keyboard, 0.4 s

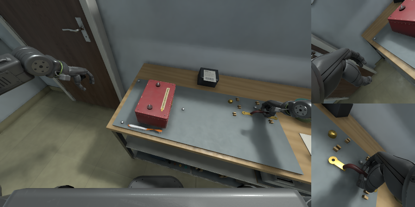R 574 505 330, 0 100 0, 26 0 96, 3, tips 14 26 90, 16 47 92, 5 37 57, -8 34 51, -18 33 46. L -320 363 393, 0 100 0, -35 0 -94, 36, tips 13 -15 104, 20 -63 106, 5 -63 105, -8 -34 55, -18 -32 50. Base. Head 0 52. Camera 1307, 0 79 61, 100 0 0

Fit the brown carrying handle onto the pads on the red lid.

R> a19 r32 w1 q3 x3 middle 0 0 -2 ring 0 1 -1 little 0 1 -1
